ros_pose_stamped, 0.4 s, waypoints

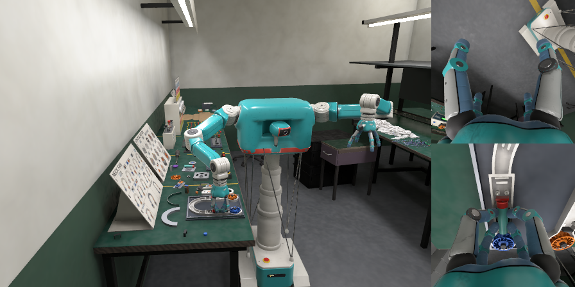R 538 -356 832, -1 -1 -100, -70 71 -1, 23, tips 0 -19 123, 17 0 123, 0 18 123, -18 0 123. L 394 360 1071, 0 0 -100, 0 -100 0, 126, tips 0 73 123, 73 0 123, 0 -73 123, -73 0 123. Base. Camera 1729 -404 1516, -95 3 -30, 4 100 -2
right_pose: {position: {x: 0.5383, y: -0.3559, z: 0.8319}, orientation: {x: 0.378, y: -0.926, z: 0.005, w: 0.005}}
right_gripper: {position: 0.0234}
right_thumb: {thumb_x: 0.0000, thumb_y: -0.0189, thumb_z: 0.1225}
right_index: {index_x: 0.0170, index_y: 0.0000, index_z: 0.1226}
right_middle: {middle_x: 0.0000, middle_y: 0.0179, middle_z: 0.1225}
right_ring: {ring_x: -0.0182, ring_y: 0.0000, ring_z: 0.1226}
left_pose: {position: {x: 0.3939, y: 0.3596, z: 1.0713}, orientation: {x: -1.000, y: -0.001, z: 0.001, w: 0.000}}
left_gripper: {position: 0.1261}
left_thumb: {thumb_x: 0.0000, thumb_y: 0.0727, thumb_z: 0.1231}
left_index: {index_x: 0.0728, index_y: 0.0000, index_z: 0.1231}
left_middle: {middle_x: 0.0000, middle_y: -0.0728, middle_z: 0.1231}
left_ring: {ring_x: -0.0728, ring_y: 0.0000, ring_z: 0.1231}
base: {forward: 0.0000, left: 0.0000, turn_left: 0.000}

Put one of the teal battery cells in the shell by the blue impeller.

right_pose: {position: {x: 0.5385, y: -0.3561, z: 0.8313}, orientation: {x: 0.378, y: -0.926, z: 0.006, w: 0.006}}
right_gripper: {position: 0.0319}
right_thumb: {thumb_x: 0.0000, thumb_y: -0.0238, thumb_z: 0.1225}
right_index: {index_x: 0.0220, index_y: 0.0000, index_z: 0.1227}
right_middle: {middle_x: 0.0000, middle_y: 0.0225, middle_z: 0.1227}
right_ring: {ring_x: -0.0232, ring_y: 0.0000, ring_z: 0.1226}
left_pose: {position: {x: 0.3941, y: 0.3595, z: 1.0713}, orientation: {x: -1.000, y: -0.001, z: 0.001, w: 0.000}}
